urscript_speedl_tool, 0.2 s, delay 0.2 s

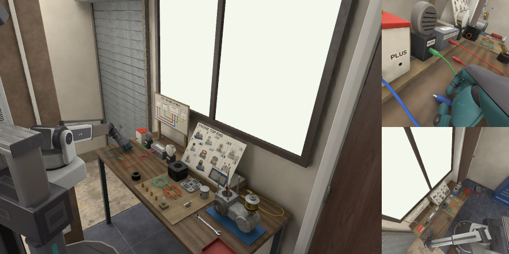R -454 962 1700, 27 92 28, 78 -3 -63, 5, tips 17 30 104, 18 66 105, 6 36 87, -9 31 78, -18 32 70. Base. Camera 1729, 2 40 91, 100 -4 0

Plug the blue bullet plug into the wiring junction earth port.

speedl(in_tool([-0.002, -0.001, 0.011, 0.00, 0.00, 0.00]), a=5)
rq_move(240)
set_thumb([0.000, 0.000, 0.000])
set_index([0.000, 0.000, 0.000])
set_middle([0.000, 0.000, 0.000])
set_ring([0.000, 0.000, 0.000])
set_little([0.000, 0.000, 0.000])
set_base([0.000, 0.000, 0.00])
